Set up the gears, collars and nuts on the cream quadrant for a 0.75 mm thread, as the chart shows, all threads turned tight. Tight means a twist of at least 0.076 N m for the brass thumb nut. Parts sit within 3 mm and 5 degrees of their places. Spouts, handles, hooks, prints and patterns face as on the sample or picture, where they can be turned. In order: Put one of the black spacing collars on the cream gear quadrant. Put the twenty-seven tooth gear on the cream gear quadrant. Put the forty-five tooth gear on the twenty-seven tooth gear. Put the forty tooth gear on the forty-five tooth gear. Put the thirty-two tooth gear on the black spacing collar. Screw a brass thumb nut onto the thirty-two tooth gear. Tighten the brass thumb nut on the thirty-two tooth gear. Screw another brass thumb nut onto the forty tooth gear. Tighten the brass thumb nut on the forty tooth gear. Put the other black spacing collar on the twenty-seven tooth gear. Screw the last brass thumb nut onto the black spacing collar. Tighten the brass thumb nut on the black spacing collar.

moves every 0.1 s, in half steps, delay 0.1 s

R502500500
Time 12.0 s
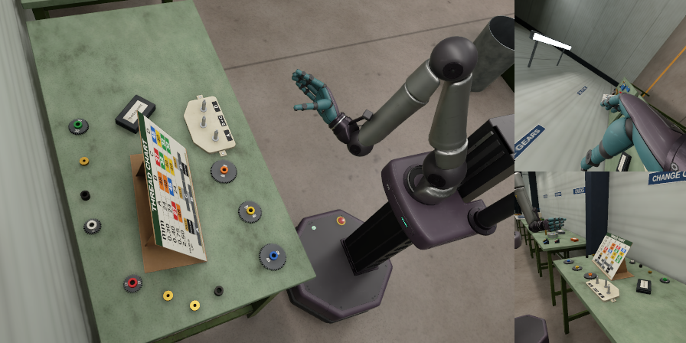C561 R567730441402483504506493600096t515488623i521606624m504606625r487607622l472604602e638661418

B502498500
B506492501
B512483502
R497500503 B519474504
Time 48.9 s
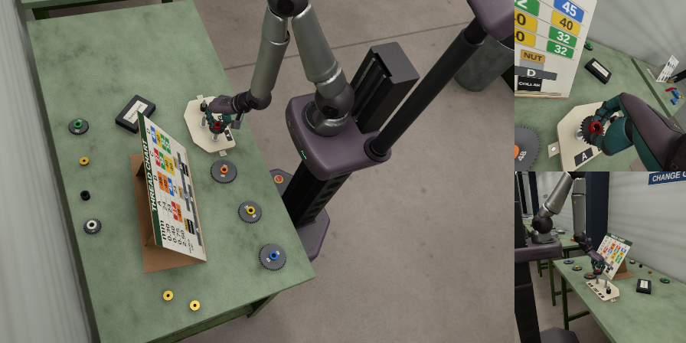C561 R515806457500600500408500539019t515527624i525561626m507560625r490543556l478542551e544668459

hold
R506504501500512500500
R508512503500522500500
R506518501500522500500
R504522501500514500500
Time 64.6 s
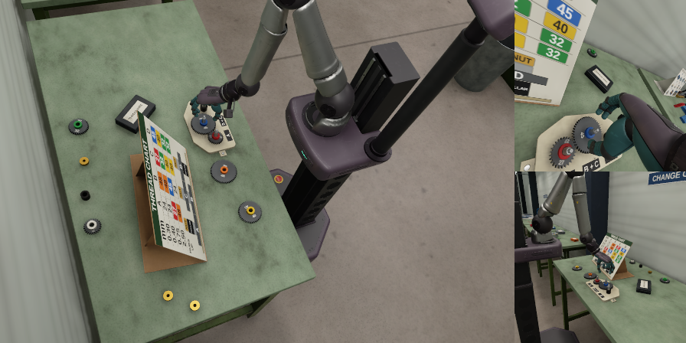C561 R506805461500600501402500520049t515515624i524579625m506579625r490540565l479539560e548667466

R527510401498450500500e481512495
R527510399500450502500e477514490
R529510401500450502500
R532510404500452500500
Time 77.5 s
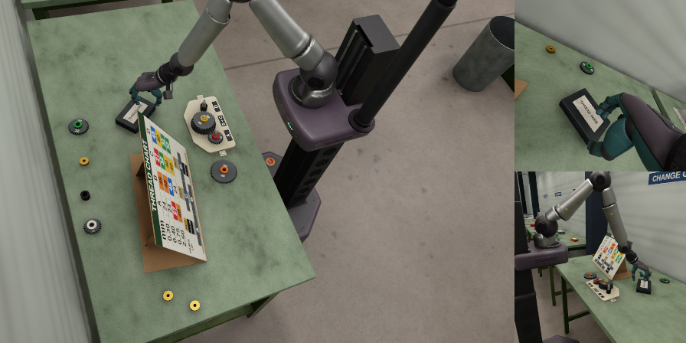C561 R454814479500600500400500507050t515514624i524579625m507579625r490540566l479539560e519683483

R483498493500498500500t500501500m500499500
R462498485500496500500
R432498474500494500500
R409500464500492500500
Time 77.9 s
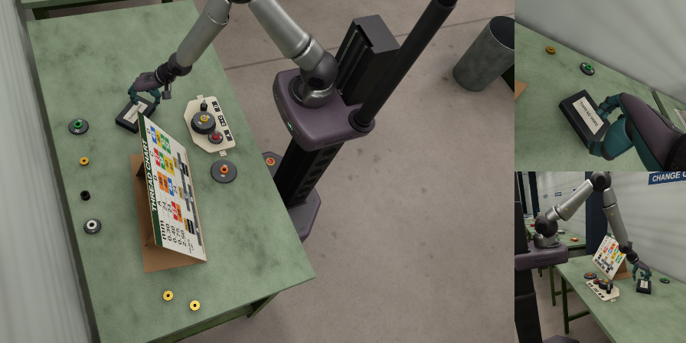C561 R451814477500600500400500505049t515515624i524579625m507579625r490540566l479539560e517684482

R392500456500490500500
R382500453500488500500
R378498452500488502500
R376498454500488502500
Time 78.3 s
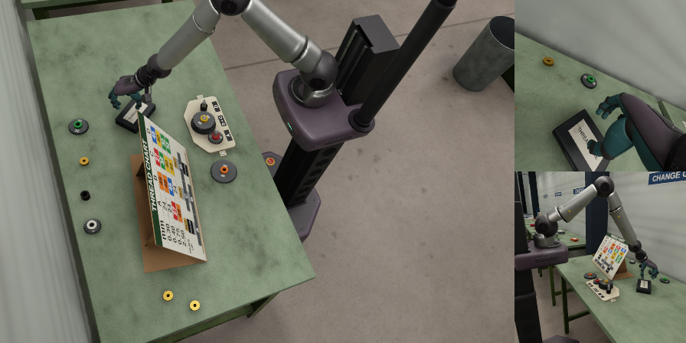C561 R433815471501600500400501500049t515515624i524579625m507578625r490540566l479539560e511692475

R377498452500488502500
R378500452502488502500
R382502453502486502500
R390504456502488502500
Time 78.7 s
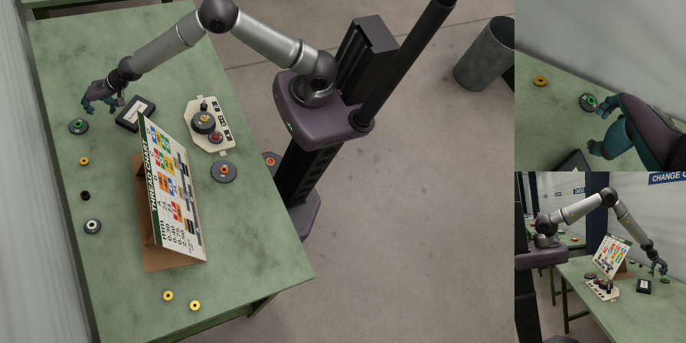C561 R412815463500600500400500493049t515515624i524579625m507578625r490540566l479539560e504705469

R416514467500490502500
R445522480
R473522491
hold
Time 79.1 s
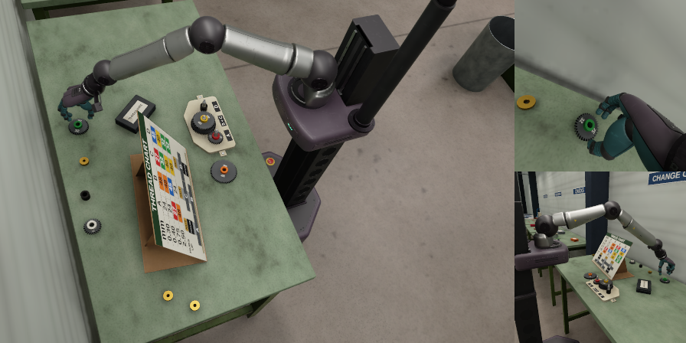C561 R399818457500600500401500487049t515515624i524579625m507578625r490540566l479539560e500719467

hold
hold
hold
R498516500t500505500i500495500m500495500
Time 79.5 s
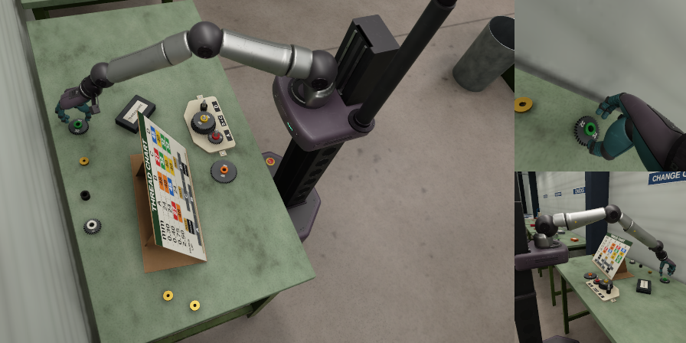C561 R398819457500600500401500487049t515515624i524579625m507578625r490540566l479539560e500720467

R496532501
R496544501i500495500m500495500
R498542500t500504500i500496500m500495500
R500530500t500504500i500496500m500495500
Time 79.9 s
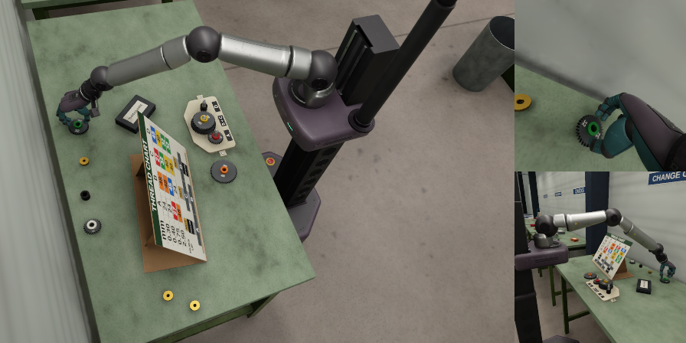C561 R397825457500600500401500487038t515520624i524573625m507572625r490540566l479539560e499726467

R502518500t500504500i500496500m500495500
R502508500t500504500i500496500m500495500
R502504500t500504500i500496500m500495500
R502504500t500504500i500496500m500495500
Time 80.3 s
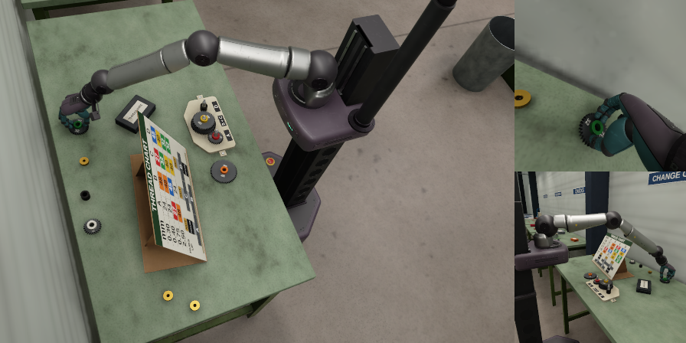C561 R397827457500600500401500487028t515524624i524568625m507566625r490540566l479539560e499728467

R502506500t500505500i500496500m500495500
Ri500496500m500495500
Rt500506500i500496500m499500500
Rt500501499i500496500m500501499
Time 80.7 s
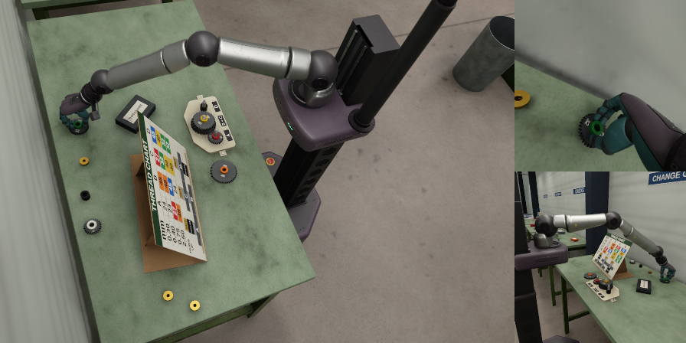C561 R397827457500600500401500487023t515526625i524563625m506563626r490540566l479539560e499729467

Ri499495500
Rt500512497i499496499m500493498r500500499l500500499
Rt502523494i498492497m499489496r500500497l501500497
R506492501t503531490i498489496m499486495
R506468501i498489496r500500497l501501497
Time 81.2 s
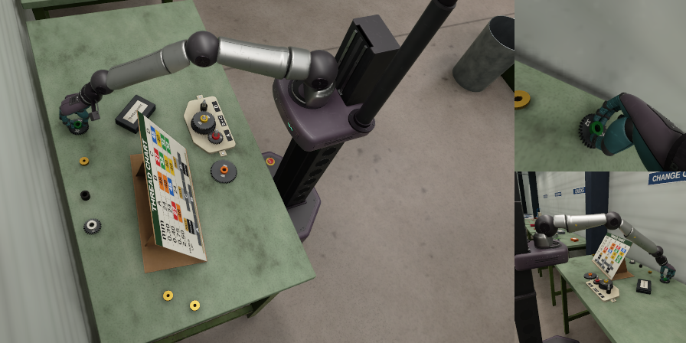C561 R397827457500600500401500487019t515527624i524562625m506562625r490540564l479539558e499729467

R521446510500504500500t503528490i498488495r500500497l501500497
R548430527500510500500m499486493l500500498
R581436545500514500500r500500497l500500498
R606452557500518500500
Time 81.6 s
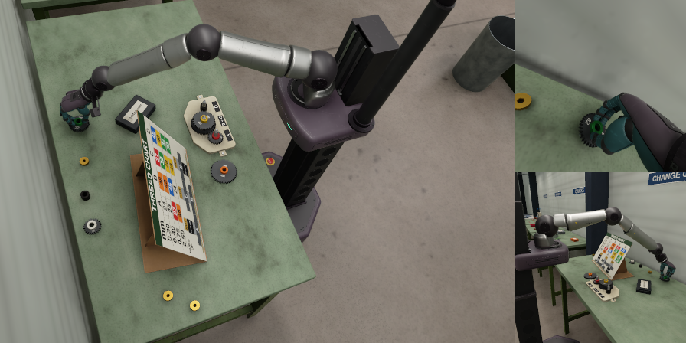C561 R401820459500600500400500490018t516529624i524562625m505562625r490540561l479539555e501714468

R619466564500520500500t502527490r500501497l500501498
R622476566500522498500
R625478565500522498500
R627478561500522498500t501527490r499501499l500501499
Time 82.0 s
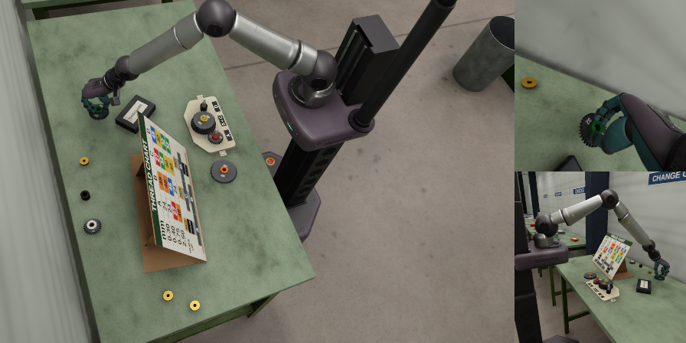C561 R419815469499600500400499502018t516529624i524562625m505561625r491541558l479540552e508697471

R630478560500522500500
R631478554500520498500
R632480548500520498500r500501499l500501499
R633480540500522498500
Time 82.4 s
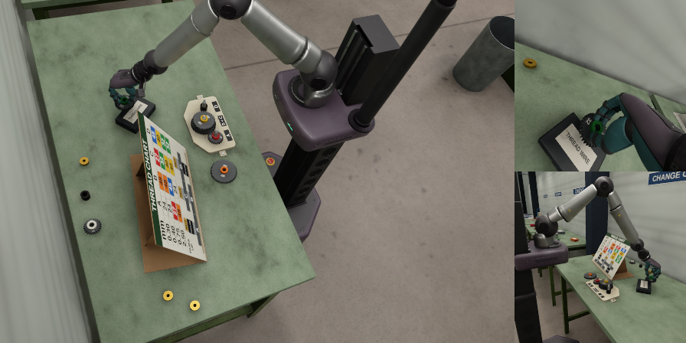C561 R440811479499600500401499514018t516529624i524562625m505561625r490542557l478541552e516684474

R636480534500522500500
R637478528500522500500
R638478522500522498500
R639478519500522498500
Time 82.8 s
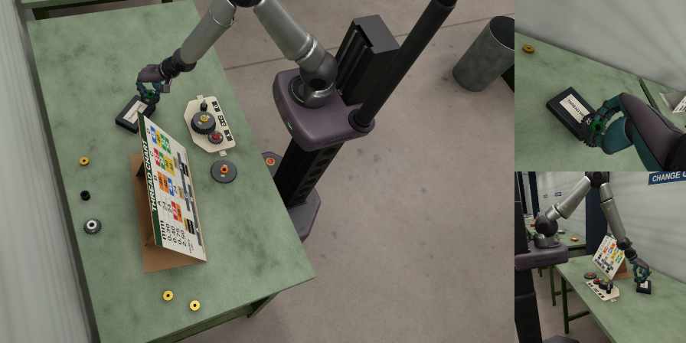C561 R461808485499600500403499526018t516529624i524562625m505561625r490542556l478542551e524675475

R640478513500522498500
R640478511500520500500t500526491r500501500e549458500
R637480508500520500500e547464500
R635484508500522498500e540470501
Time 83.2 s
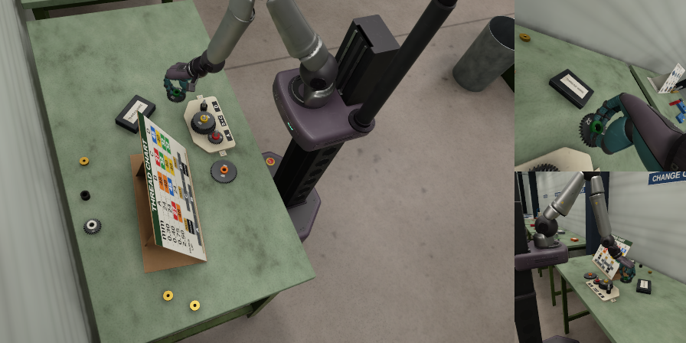C561 R484805487499600500407499538018t515528624i524562625m505561625r490543556l478542551e532667474

R615494506500520498500e524484502
R584510505e499502508
R550518503e484514511
R524516502e484514507
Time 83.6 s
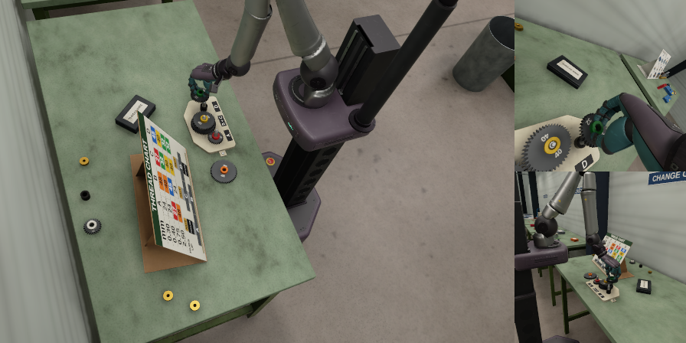C561 R501805488500600500412499547018t515528624i524561625m505561625r490543556l478542551e534666475

hold
hold
hold
R504506499500490500500
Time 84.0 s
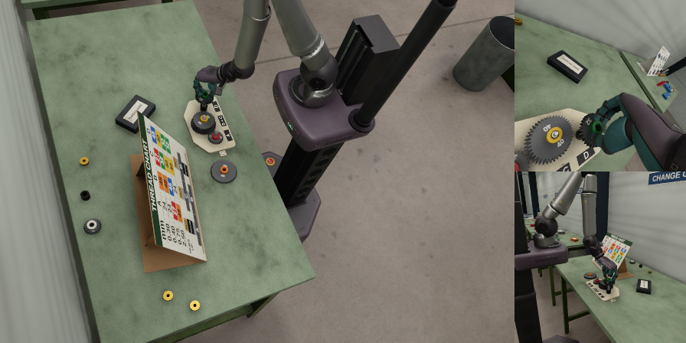C561 R503806488500600500412500547018t515528624i524561625m505561625r490543556l478542551e533667475

R504514499500482500500
R504522499
R502526498500490500500
R502528498
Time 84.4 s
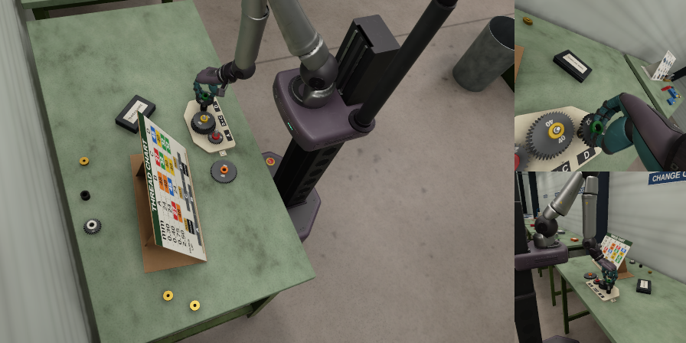C561 R504809488500600500408500540018t515528624i524561625m505561625r490543556l478542551e530670479

R502530500
R502530500
R502528500m501485493
R502524500
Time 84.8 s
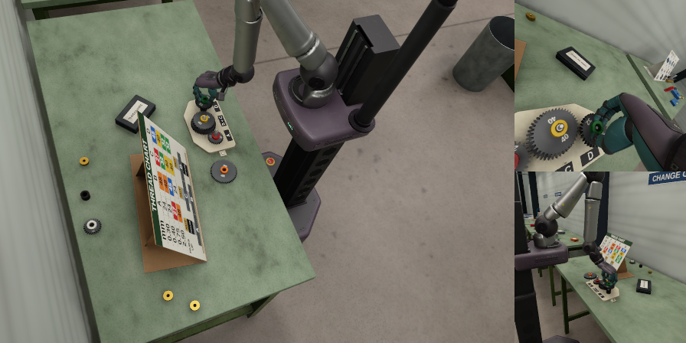C561 R503815488500600500408500539018t514528624i524561625m505562625r490543556l478542551e524676480

R502522500
R502514498
hold
hold
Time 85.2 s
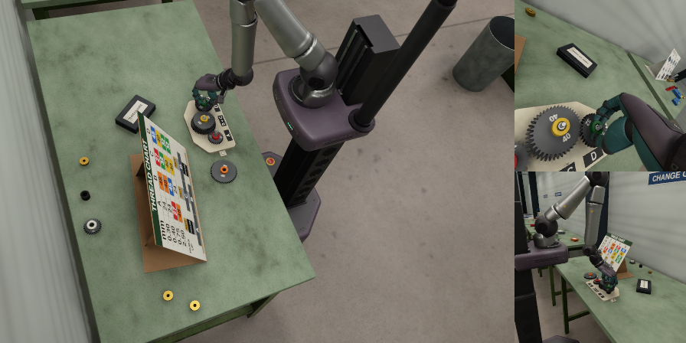C561 R503818488500600501408500539019t514528624i524561625m507562625r490543556l478542551e521679481

hold
Rt502521494i498491498m499488495
Rt501507498i499497499m500496498
Rt500499500i500501500m500501500
Rt500497500i500503500m500503500
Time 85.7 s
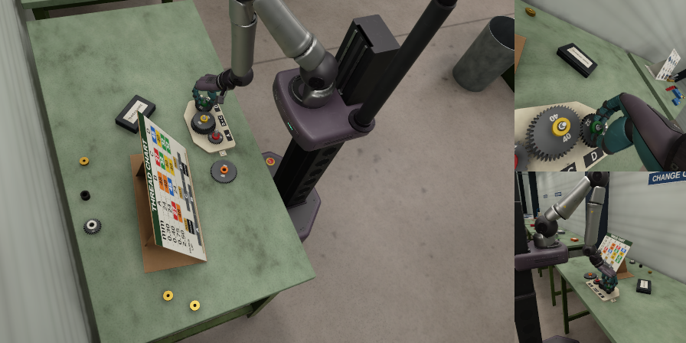C561 R503818488500600500408500539020t514527624i524562625m507563625r490543556l478542551e521679481

Rt500495500i500505500m500504500
Rt501493500i500509500m500509500r500498503l501498502
Rt501496500i500507500r500499503l501497504
Rt501499500m499504500r500498506l500499504
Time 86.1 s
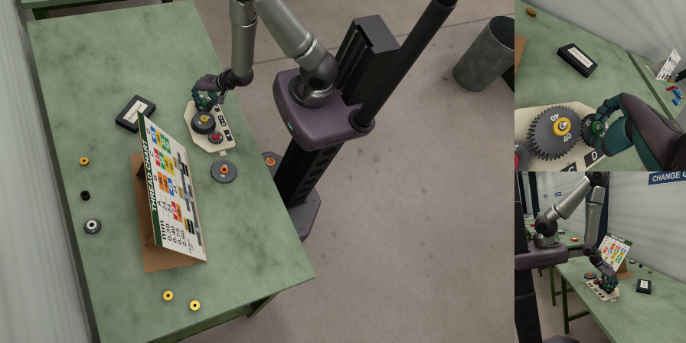C561 R503817487500600500408500539034t514521625i524570625m507571626r490542558l478541552e521679481

R502490502t501495500i500507501m499506500r500500504l500499503
R502466502t501493500i500508501m499507500r500500502
R505440493500498500500i499506500r500500502l500500502
R511426463500492502500l500500502
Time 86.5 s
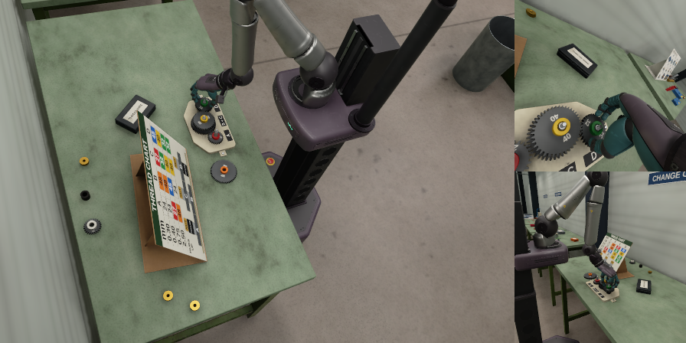C561 R503815487500600500408500539047t515516625i524578626m506578626r490541562l478539556e525674480

R519432426500482500500r500500502
R525456391500474500500i500501500r500500502l501500502
R531480369500470500500
R533496360500468500500
